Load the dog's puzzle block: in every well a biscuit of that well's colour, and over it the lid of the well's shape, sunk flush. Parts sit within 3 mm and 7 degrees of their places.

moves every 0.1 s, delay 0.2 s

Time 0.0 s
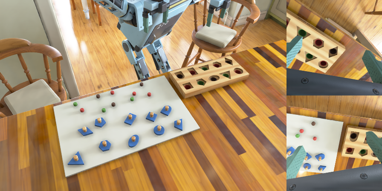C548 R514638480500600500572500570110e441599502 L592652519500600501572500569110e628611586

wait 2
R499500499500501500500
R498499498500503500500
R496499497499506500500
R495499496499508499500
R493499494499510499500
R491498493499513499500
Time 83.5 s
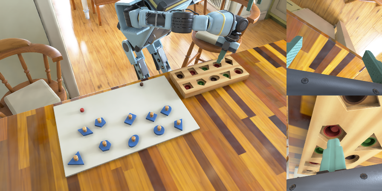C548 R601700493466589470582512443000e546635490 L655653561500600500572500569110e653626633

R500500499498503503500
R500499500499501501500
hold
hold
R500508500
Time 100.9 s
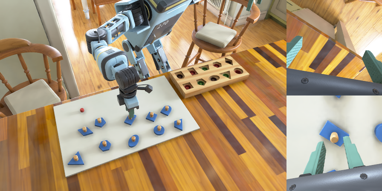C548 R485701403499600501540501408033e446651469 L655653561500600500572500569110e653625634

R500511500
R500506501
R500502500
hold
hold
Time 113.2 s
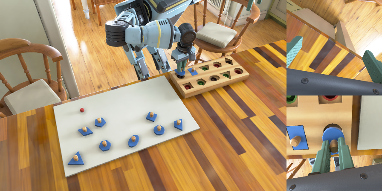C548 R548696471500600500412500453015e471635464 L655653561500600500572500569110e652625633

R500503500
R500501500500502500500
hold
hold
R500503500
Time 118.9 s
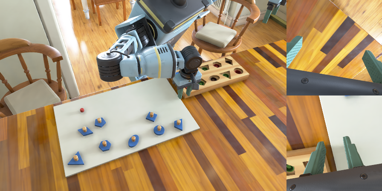C548 R540691423500600500410500457033e460642416 L669653535500600500568500573110e653631605

R447501497501499501500 L508500514
R446501497 L504500506
R446502497e458531532
R447502496e461525536
R447501496e463518540
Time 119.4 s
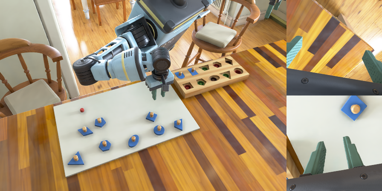C548 R511691421500600500410500457033e435660430 L674653544500600500568500573110e652632610

R446501497e465510544
R446501497e468503547
R446501496e471496550 L500499500e500500499
R447501496e475490550
R447501497e479482551
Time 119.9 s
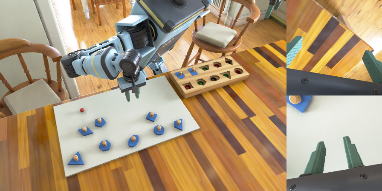C548 R481692419499600500410500457033e416664455 L674653544500600500568500573110e652632610

R447501497e483475551
R447501497499500500500e489475547
R447500496e493484539
R447502496e496496529
R448505496e498502522
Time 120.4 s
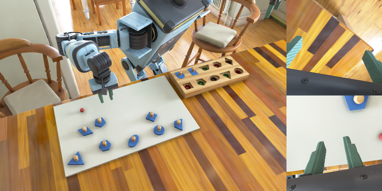C548 R452692417499600500410499457033e409654480 L674653544500600500568500573110e652632610

R455511497e499504516
R465515498e499505512
R479515498e499506508
R491512499
R498507500500500501500
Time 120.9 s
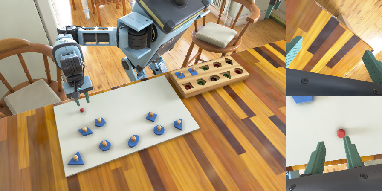C548 R428696415499600500410499457033e408656489 L674653544500600500568500573110e652632610

R500502500
hold
hold
R501507499
R501513498
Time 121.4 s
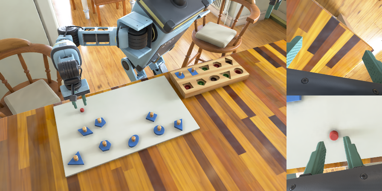C548 R427699415498600500410498457033e408656489 L674653544500600500568500573110e652632610

R501514498
R501512499
R501509500
R500505501
hold
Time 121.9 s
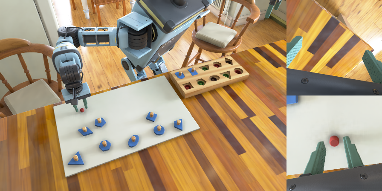C548 R427704414498600500410498457033e408657489 L674653544500600500568500573110e652632610

R500501500
R500501499500500500482
hold
R500500500
hold
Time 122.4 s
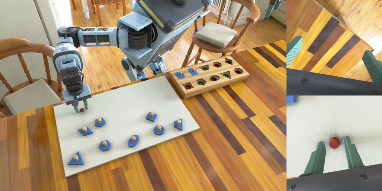C548 R427706414498600500410498457020e408657489 L674653544500600500568500573110e652632610

R500498500
R500493500
R501485500e500499499
R505474501e500496497
R513467500e500492494
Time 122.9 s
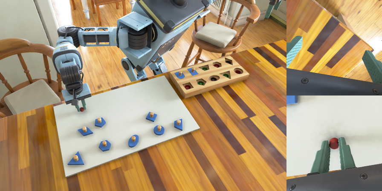C548 R427703414498600500410498457017e408657489 L674653544500600500568500573110e652632610

R529469500e501490487
R543476501e502484484
R551487502e504479480
R554495502
R554499503
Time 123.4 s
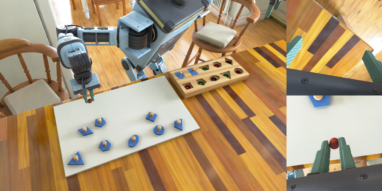C548 R445689415498600500410498457017e409649481 L674653544500600500568500573110e652632610

R555499504
R555499506e510498463
R554500507501499500500e513502458
R554500507e517503454
R554500508e522506451
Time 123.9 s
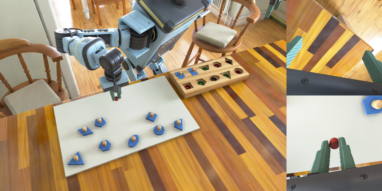C548 R475689418498600500410498456017e414647462 L674653544500600500568500573110e652632610

R554499509
R554499510
R553500511
R553500512
R553500512500499500500
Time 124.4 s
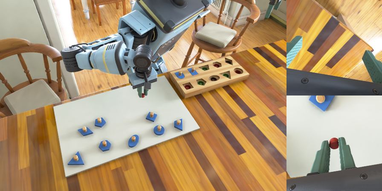C548 R505689423499600501410499456017e431652434 L674653544500600500568500573110e652632610

R553500513e560516458
R553500515
R553499517
R553500518e563500479
R552500518e557487486
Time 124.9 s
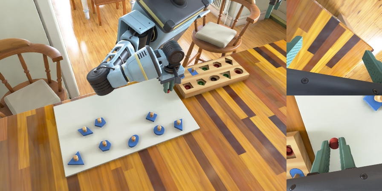C548 R534689431499600501411499455017e465661412 L674653544500600500568500573110e652632610

R551499519e555479492
R551499520e554481496
R551500521e553482500
R550501522e551483504
R549499523e552488508
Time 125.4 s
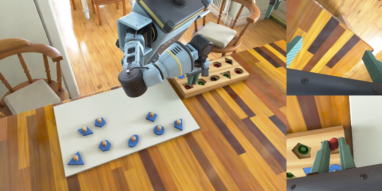C548 R562689442499600501411499455017e496652408 L674653544500600500568500573110e652632610

R549499524e553492512
R549501524500499499500
R549500525
R548500527
R548500527
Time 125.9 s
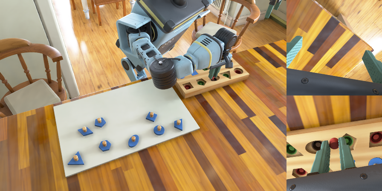C548 R587689454499600501411500454017e519647413 L674653544500600500568500573110e652632610

R547499528
R547500529
R546502529
R544506529
R537513525
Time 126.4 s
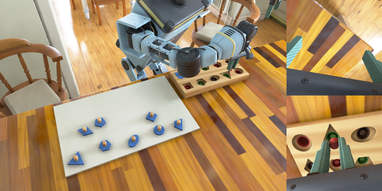C548 R615690472499600502411500454017e549646433 L674653544500600500568500573110e652632610

R527520518500499499500
R515519509
R506514503500500499500
R502507500
hold
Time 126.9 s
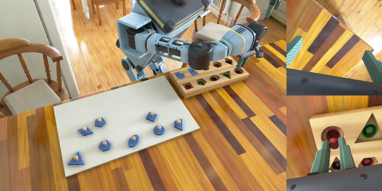C548 R627698481499600502411500454017e559650444 L674653544500600500568500573110e652632610

hold
R500508500
R500514500
R500515500
R500512500
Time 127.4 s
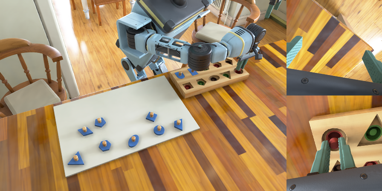C548 R628702481500600502411500454017e559652444 L674653544500600500568500573110e652632610

R500509500
R500506500
hold
R500501500500500500503
hold
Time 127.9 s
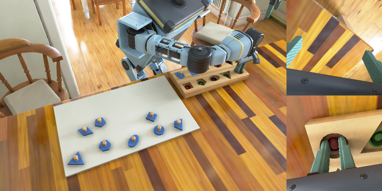C548 R628706481500600502411501454017e559654444 L674653544500600500568500573110e652632610

hold
hold
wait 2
R500491500
R498480499500500500513
R490471492
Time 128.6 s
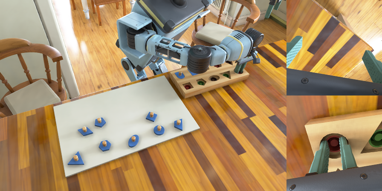C548 R628705481500600502411500454020e559653444 L674653544500600500568500573110e652632610

R479470484
R469478475
R462489469
R459496466
R459499466
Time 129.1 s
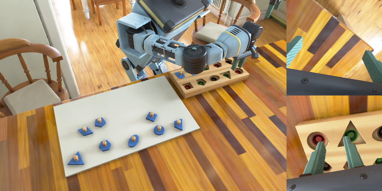C548 R617693472500600501411501454033e552648436 L674653544500600500568500573110e652632610

R459501466
R459501467500499501500
R459500467e455499477
R459500466
R459500466
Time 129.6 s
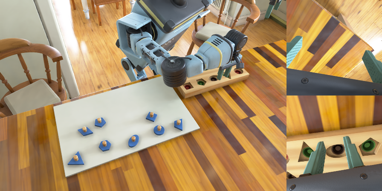C548 R593692452500600501412501453033e525649416 L674653544500600500568500573110e652632610

R459500466
R460500466
R460500467
R459500467
R459500466
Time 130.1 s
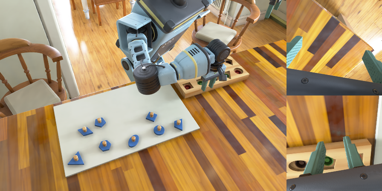C548 R570692433500600501412501453033e498651409 L674653544500600500568500573110e652632610

R460500466
R460500466
R459500467e455500508
R459500467
R460500466
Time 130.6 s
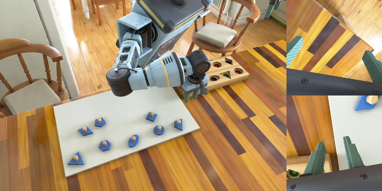C548 R548692414500600501412500453033e472653410 L674653544500600500568500573110e652632610

R460501466
R460501466
R461503467
R465507471
R472512477
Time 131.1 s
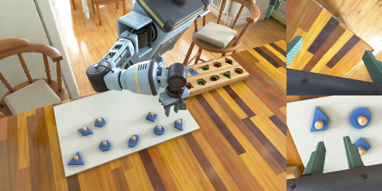C548 R526692395499600500412500453033e454655417 L674653544500600500568500573110e652632610

R483513485
R492511493
R498506498
R500502500
hold
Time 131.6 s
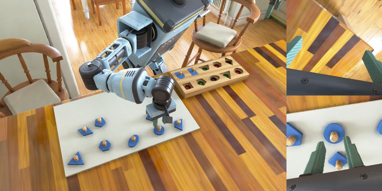C548 R517698388499600500412499453033e448656420 L674653544500600500568500573110e652632610

hold
R501509501
R501517501
R500518500
R500515500
R500511500
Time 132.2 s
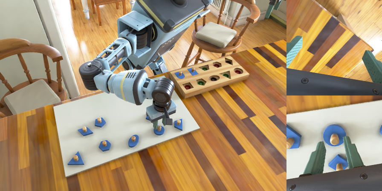C548 R517703388499600500412499453033e448657420 L674653544500600500568500573110e652632610

R500507500
hold
hold
R500500500500500500476
hold
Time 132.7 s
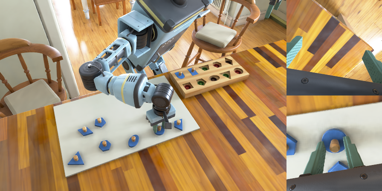C548 R518707388499600500412499453033e448658420 L674653544500600500568500573110e652632610

hold
hold
R500499500
R500493500500499500493
R501485500
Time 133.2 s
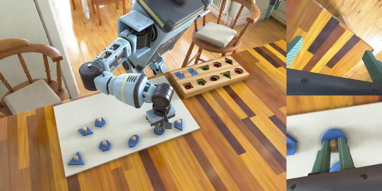C548 R517707388499600500412499453015e448658420 L674653544500600500568500573110e652632610

R504474503
R509465508
R521466518
R532473527e523493487
R539484533500499500500e529492486
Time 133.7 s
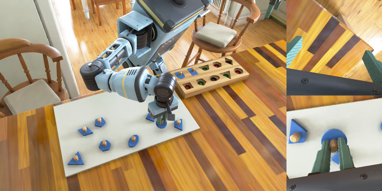C548 R521694391500600500412500453015e450656419 L674653544500600500568500573110e652632610

R542493535e531494487
R543499536e536495487
R543500536e540496488
R543501535501499500500e542495490
R543500535
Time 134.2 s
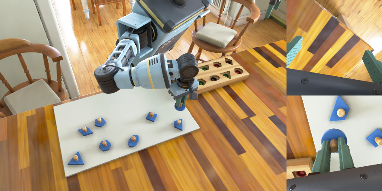C548 R542689409499600500412499452015e466653412 L674653544500600500568500573110e652632610

R543500535
R543502536500499500500
R543499536
R543499535e550492504
R543500535
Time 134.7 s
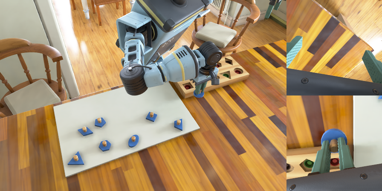C548 R566689429499600501413499450015e491651408 L674653544500600500568500573110e652631610

R542500535
R543499535500499499500
R543500535
R543500536500499500500
R543500536
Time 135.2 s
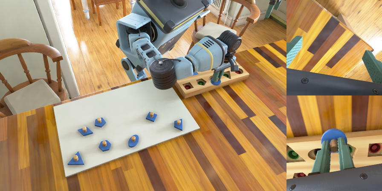C548 R592689451499600501414500449015e525647416 L674653544500600500568500573110e652632610

R543500535
R543500535
R543502535500499499500
R542506534
R535513529
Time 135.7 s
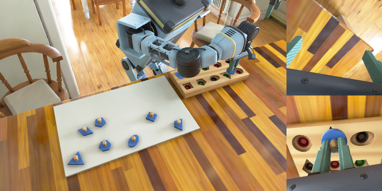C548 R613689469499600501414499449015e545646429 L674653544500600500568500573110e652632610

R526519521
R515519511500499499500
R506515504
R501508500
hold
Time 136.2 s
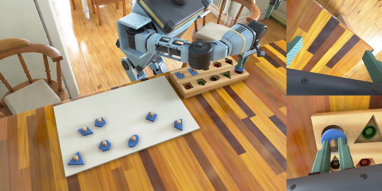C548 R627697481499600501415500447015e559649444 L674653544500600500568500573110e652632610

hold
R500503500
R500506500
R500508500
R500508500
R500507500
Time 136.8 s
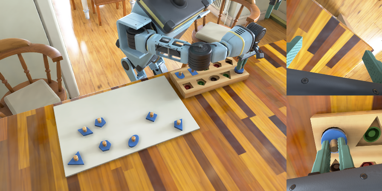C548 R627700481499600501415500447015e560651444 L674653544500600500568500573110e652632610

R500506500
R500504500
hold
hold
R500501500500500500513
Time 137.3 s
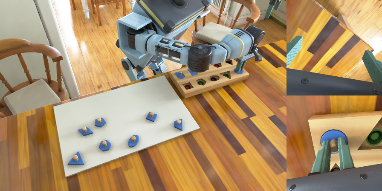C548 R627702481499600501415500447015e560652444 L674653544500600500568500573110e652632610

hold
hold
hold
R500494500
R500483500
R490476495500499500505
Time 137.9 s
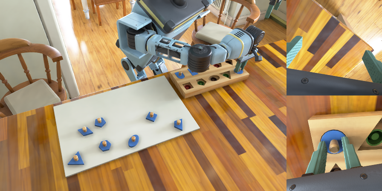C548 R627703481499600501415500447028e560652444 L674653544500600500568500573110e652632610

R473477488501497500500e481486477
R460484480501495500500
R453492477500493501500
R450498476500491501500
R450500476500491501500
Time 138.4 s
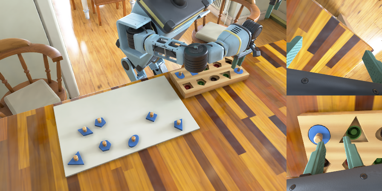C548 R615692475500600502418501443033e548647431 L674653544500600500568500573110e652632610

R449501476500491501500
R449501476500491501500
R450501476501491501500
R450501476501491501500
R450501475500490501500
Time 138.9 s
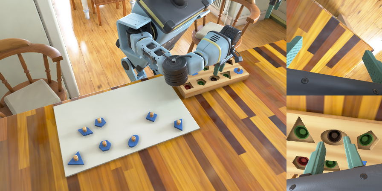C548 R588692461500600501429501430033e523650415 L674653544500600500568500573110e652632610

R450500475500490501500
R450500476500491501500e442502490
R450500477500491501500
R450500476500491501500
R450501476501491501500
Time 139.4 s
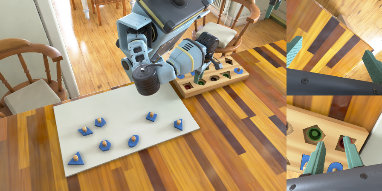C548 R564692449499600501441501419033e499652409 L674653544500600500568500573110e652632610

R451501476501491500500
R451500476500491500500
R451500476500491500500
R451500476500491500500
R451500476500491501500
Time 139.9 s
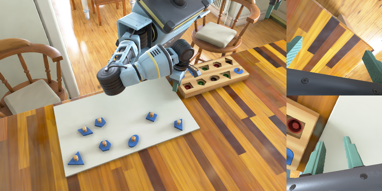C548 R534692434499600501457501410033e458655415 L674653544500600500568500573110e652632610

R451500476500491501500
R452500476500491500500
R451501476500491500500
R451501476500491500500e465504536
R452500475499491500500
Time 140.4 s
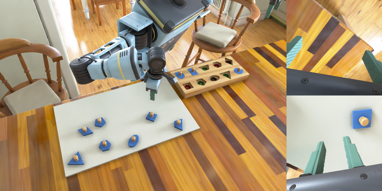C548 R507692421499600501473501404033e431656434 L674653544500600500568500573110e652632610

R452500475499491500500
R451501476500491500500e479495532
R451500476500491500500e483486530
R451500476499491500500e487486526
R451500475499491500500e491486521
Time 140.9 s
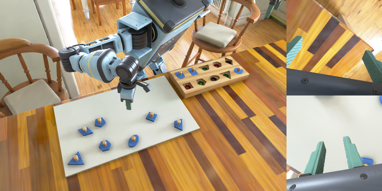C548 R479692407499600501489501401033e418654452 L674653544500600500568500573110e652632610

R451500475499490500500e494488516
R451501476500490501500e496495510
R452502476500491500500e498501504
R455504477499491500500
R461508480499491500500
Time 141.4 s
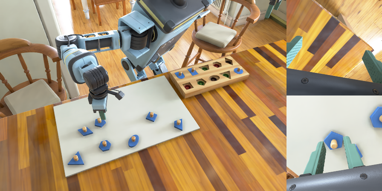C548 R452692393499600501507501400033e414650459 L674653544500600500568500573110e652632610

R471511486500492501500
R485511491499493501500
R495508496
R499504499
R500501500500500500500
